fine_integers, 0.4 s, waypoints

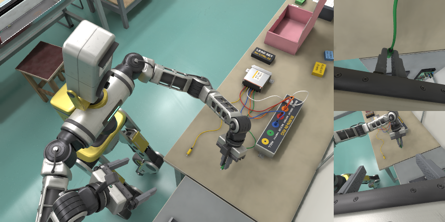R 363 -184 414, 25 78 -57, 95 -30 1, 110. L 534 103 69, 0 -43 -90, 91 -37 18, 11. Base. Camera 612 -349 1163, -32 44 -84, 86 50 -7
36324,-18391,41354,-19255,-14166,-10097,11000,53422,10334,6881,23111,14875,-3363,1113,0,0,0

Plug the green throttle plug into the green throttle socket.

36322,-18393,41343,-19262,-14166,-10096,11000,52643,21985,11336,25879,11160,1179,17,-14,2,-3
